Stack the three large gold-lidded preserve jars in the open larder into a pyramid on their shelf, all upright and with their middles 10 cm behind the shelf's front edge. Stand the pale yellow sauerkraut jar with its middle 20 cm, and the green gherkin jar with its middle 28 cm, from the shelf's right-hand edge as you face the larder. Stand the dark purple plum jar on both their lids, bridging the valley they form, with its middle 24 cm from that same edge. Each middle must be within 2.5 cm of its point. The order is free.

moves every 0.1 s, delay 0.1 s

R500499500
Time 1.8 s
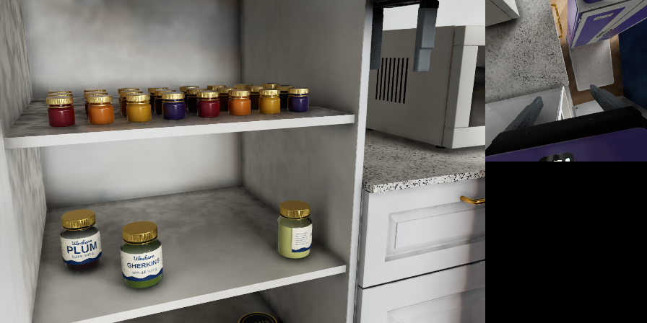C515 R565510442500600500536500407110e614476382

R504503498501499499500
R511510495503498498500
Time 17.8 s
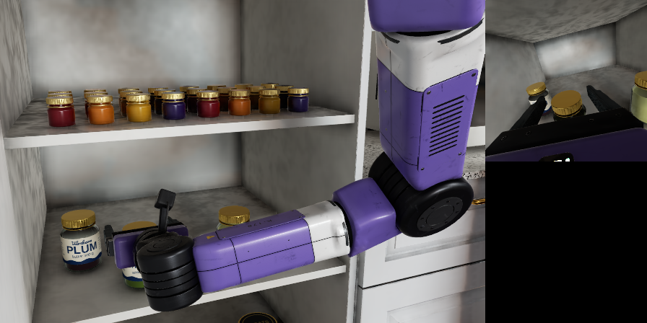C515 R451579437463516592593500537095e557545388

R500499500500500500460
R500499499500500500460
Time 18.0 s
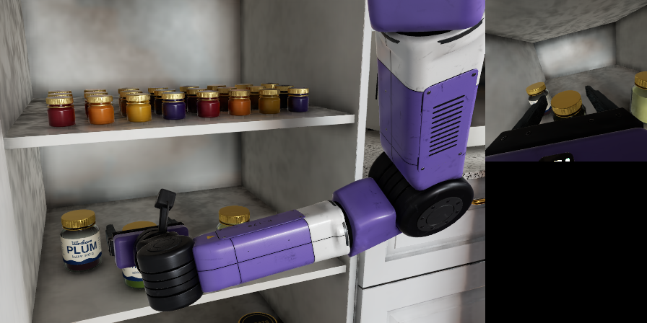C515 R451579437463516592593500537078e557545388

R501499499500500500460
R501499500500500500490
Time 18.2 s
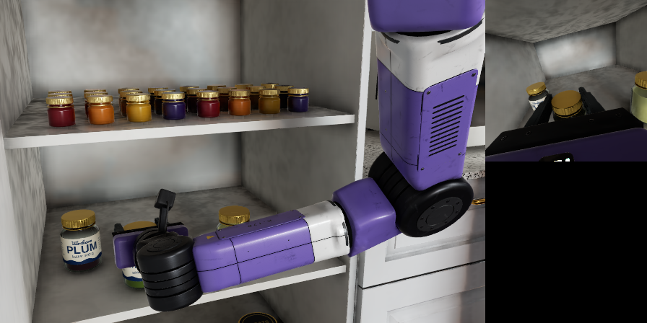C515 R451579437463516592593500538060e557545388

R500498500500500500490
R500493500500500500490
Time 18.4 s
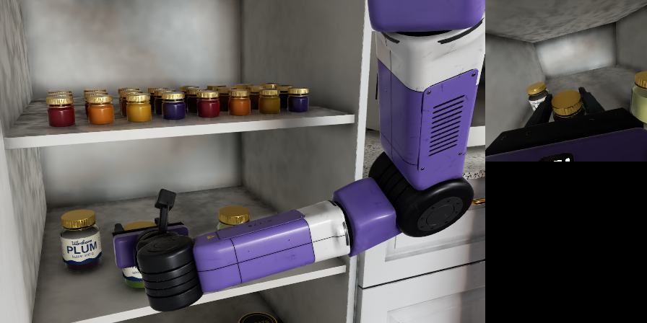C515 R451579437463516591593500538060e557545388

R500486500
R501483500
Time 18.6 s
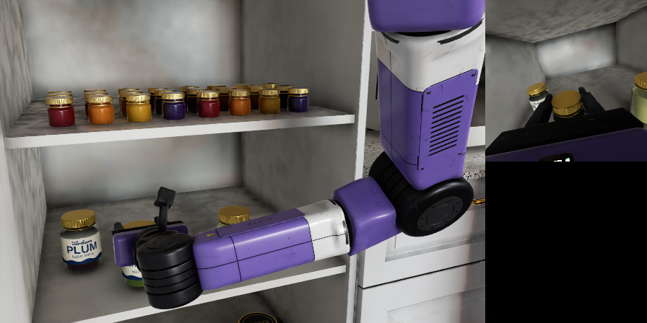C515 R451578437463516591593500538060e557545388

R501485499501500500500
R500490499
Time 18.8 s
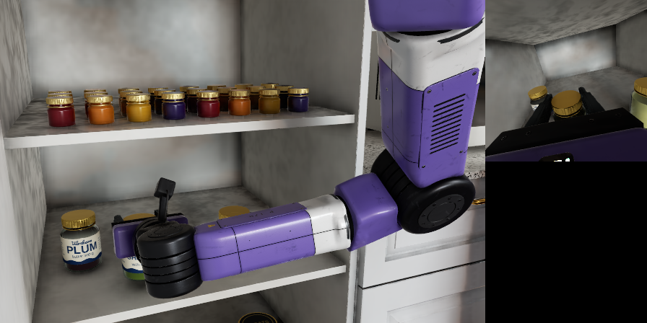C515 R451575437463516591593500538060e558545388

hold
R500497500
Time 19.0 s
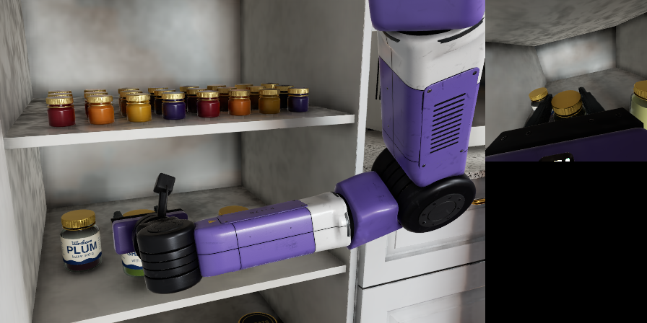C515 R451573437463516592593500538060e558544389

hold
hold
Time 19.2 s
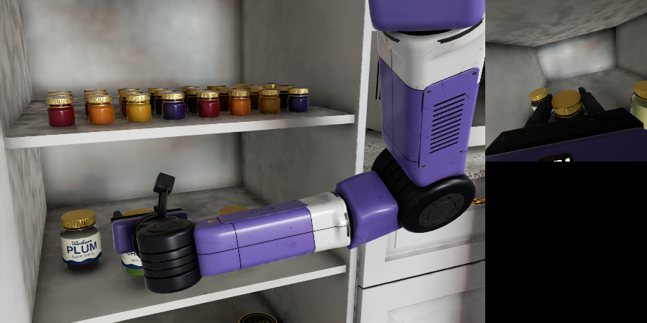C515 R451573437463516592593500538060e558544389

hold
R508496503
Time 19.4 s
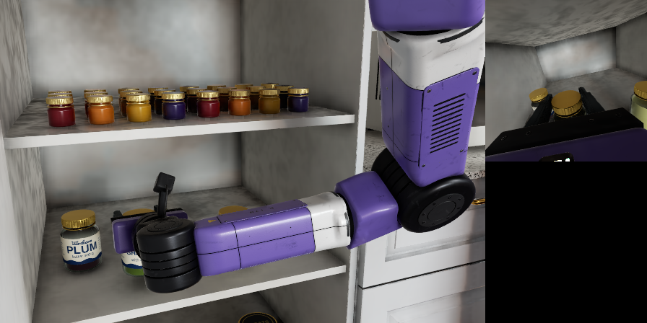C515 R451573437463516592593500538060e558544389

R516494508
R526493514500501500500
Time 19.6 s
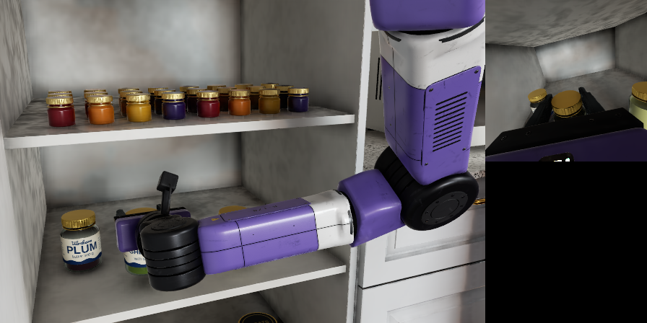C515 R453573438463516592593500538060e559544389

R534494518
R538500520
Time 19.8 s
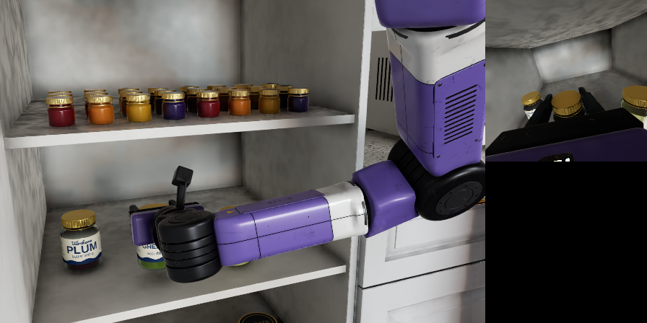C515 R459571441464516592593500537060e564541390

R536508519501501500500
R527513514e515490501
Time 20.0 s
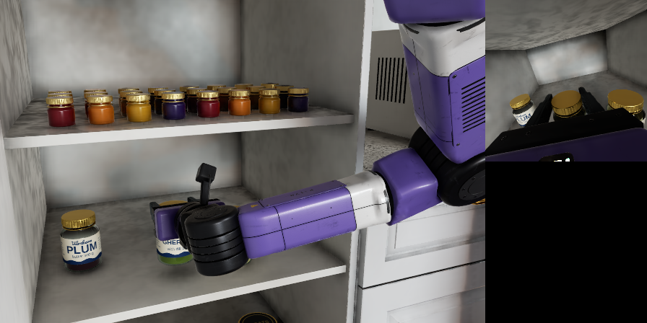C515 R467572446464516592593500537060e571536391

R516515508500501500500
R508513503
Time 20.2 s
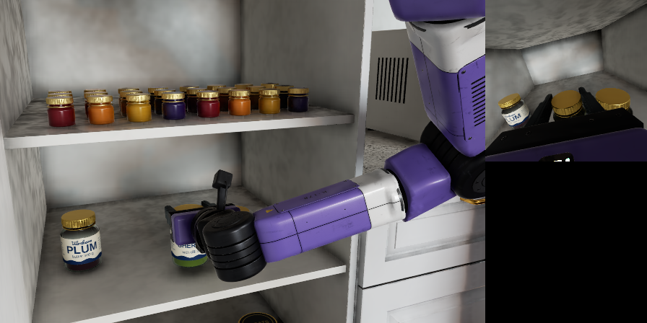C515 R472576448464515592593500536060e575533391

R503508501500501500510
R501503500500500500509
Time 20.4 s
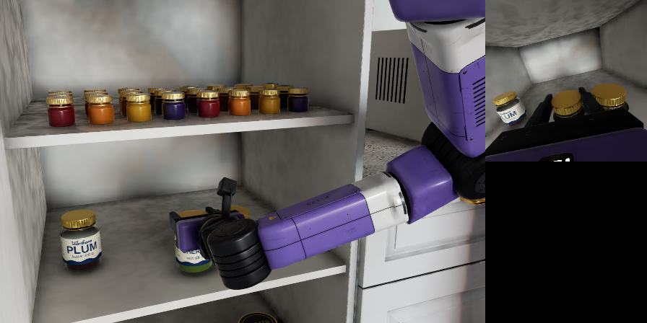C515 R473579449465515592593500536060e575534391

hold
hold
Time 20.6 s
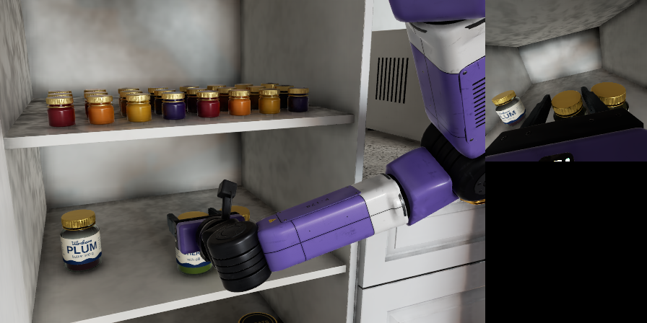C515 R473579449465515592593500536070e575534391

hold
hold
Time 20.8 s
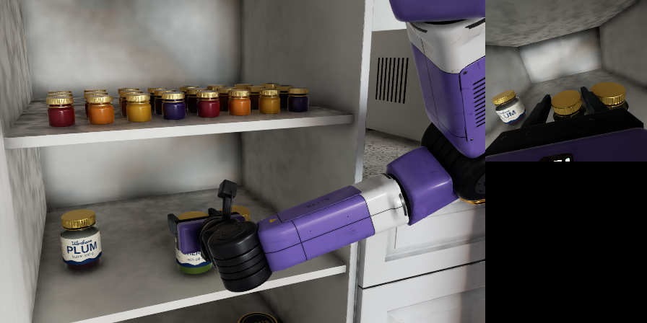C515 R473579449464515592593500536069e575534391

hold
hold
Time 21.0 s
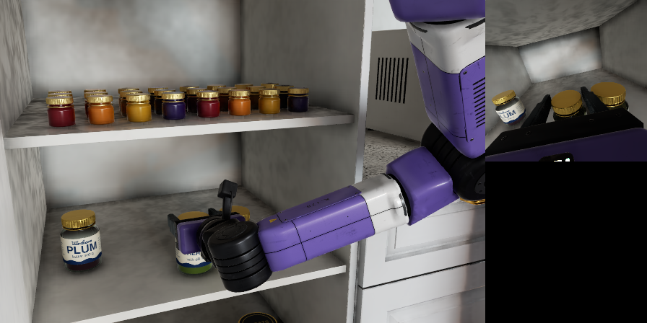C515 R473579449464515592593500536069e575534391

R503498492
R506496483
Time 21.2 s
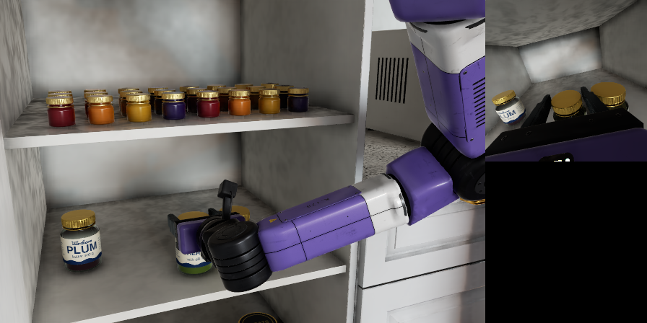C515 R474579449465515592593500536069e575534391

R510494474
R512494467500500500535
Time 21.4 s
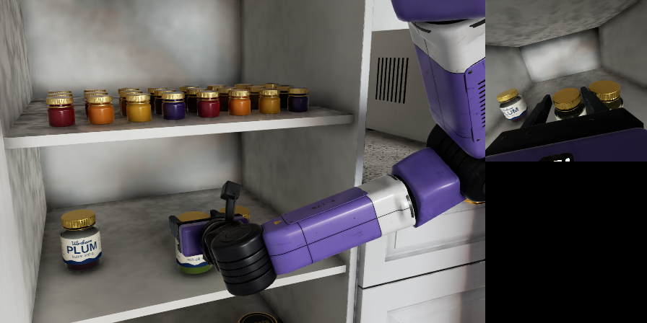C515 R475579444464516592593500536069e577534390

R506495465
R495497466
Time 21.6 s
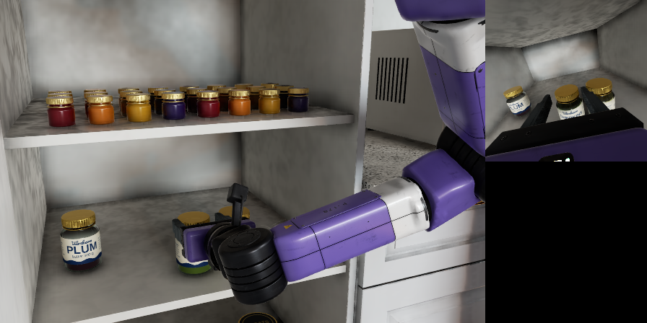C515 R478578436464516592593500536075e579534387

R479501470500499500500
R464505475500497499500
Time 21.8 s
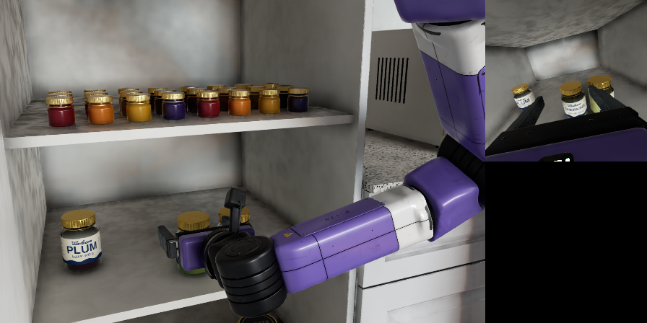C515 R476577429464516592593500536104e579536385

R454508486500497499500e464523497
R450509496500497500500
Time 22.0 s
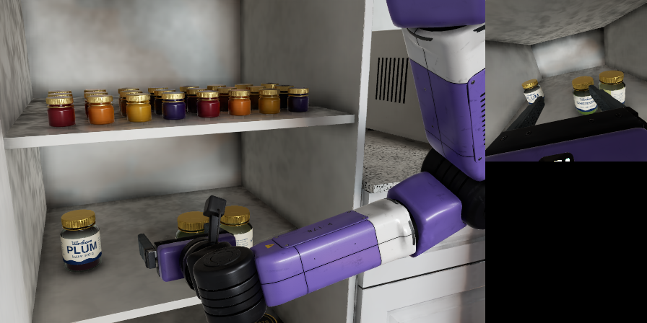C515 R467579425462516591592499539104e573541383

R449510504500496500500
R450510508500496500500
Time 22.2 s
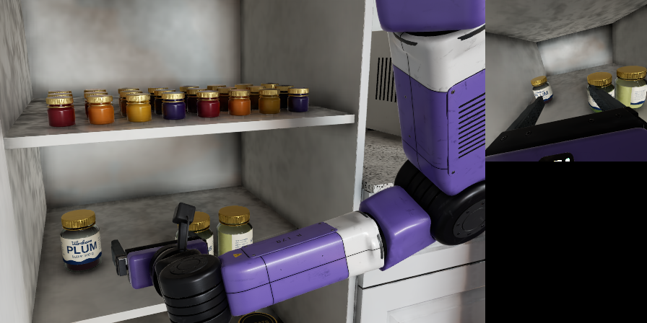C515 R456581425460516590592499540104e564546383

R451509511500496500500
R453508513500496500500
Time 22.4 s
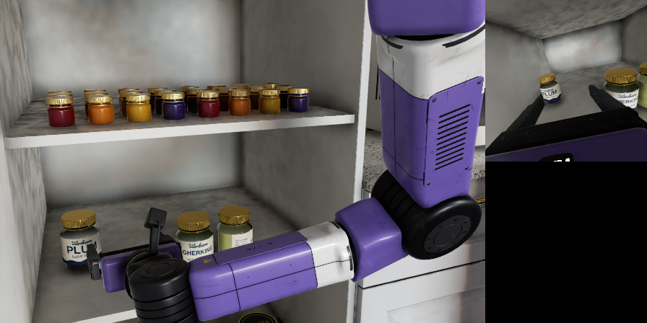C515 R445583427458516589590499543104e556550381

R461507512500497501500
R471505509500497501500
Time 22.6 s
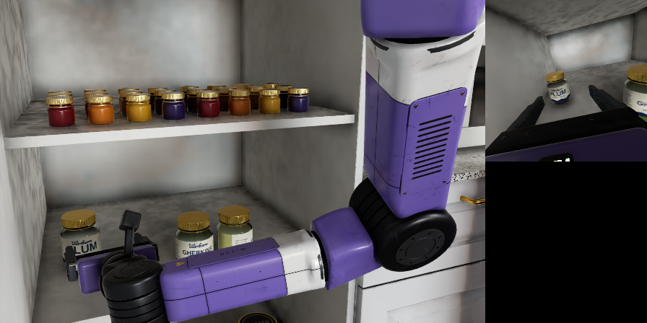C515 R435585430456516589590499544104e548553379

R482502506
R492500504
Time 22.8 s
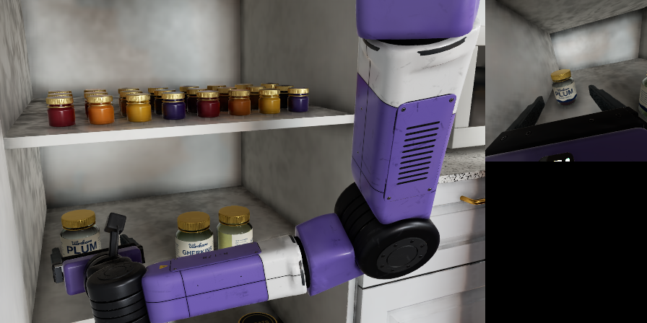C515 R429587431455515588589499546104e543555378

R497499502
hold
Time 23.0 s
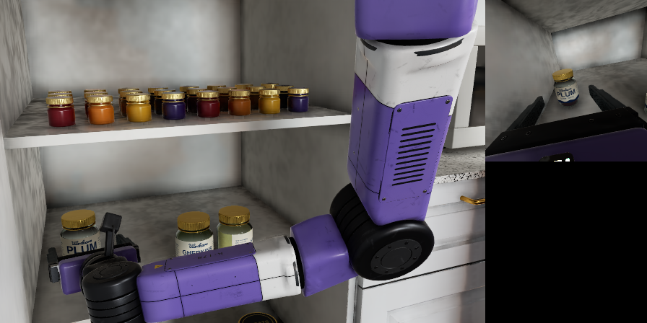C515 R428587432454515588589500546104e542555378

hold
R501499500
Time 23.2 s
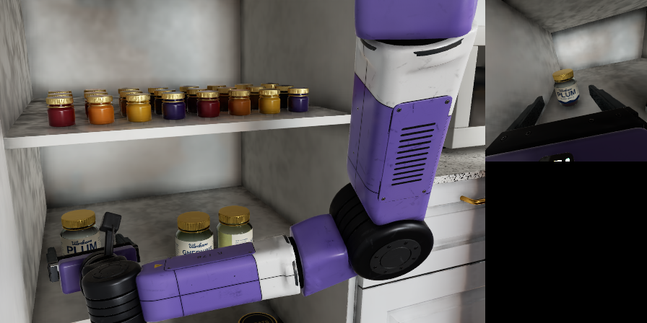C515 R428587432454516588589500546104e541555378

hold
hold
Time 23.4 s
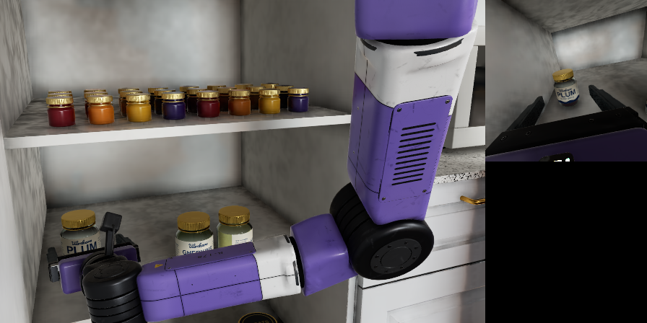C515 R428587432454516588589500546104e542555378

R496502507
R491505517499499500500
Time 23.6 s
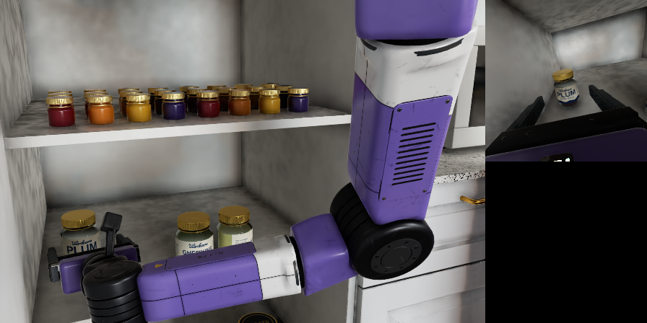C515 R428587432454515587589500547104e542555378

R486507527e485497509
R483506534
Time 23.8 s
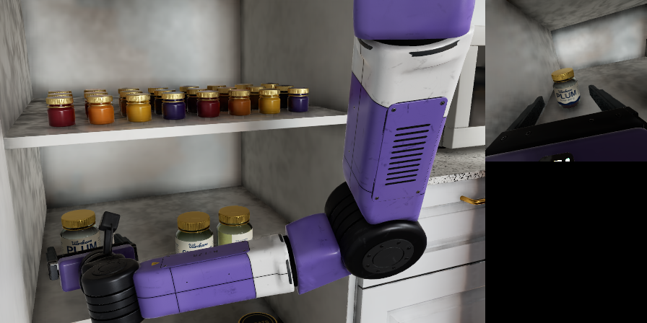C515 R425589437454516587588500547104e540555378

R483506532
R486505527
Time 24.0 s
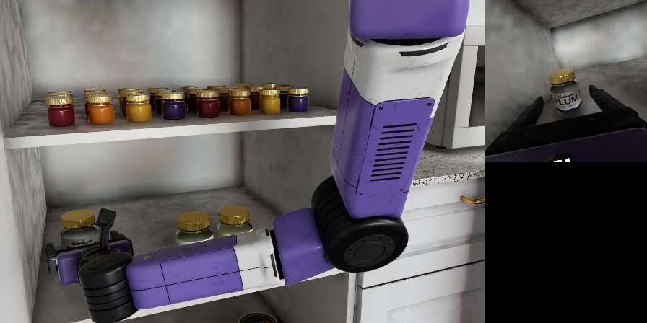C515 R421590445454516587588500547104e535554381

R489503521
R492501515
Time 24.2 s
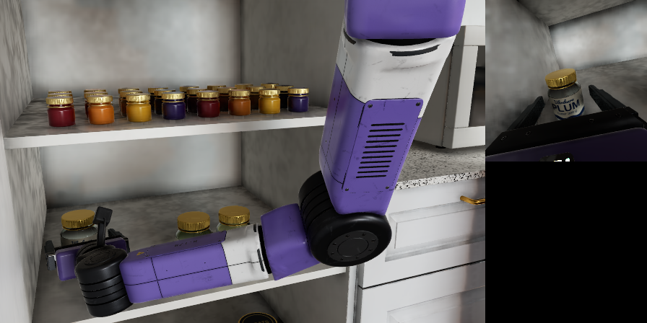C515 R418592450454516587588500547104e531553382

R496499508
hold
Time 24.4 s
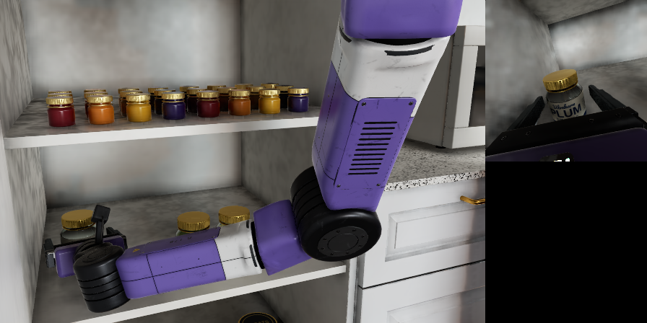C515 R417592453454516587588500547104e528552384

hold
R501499500500500500460
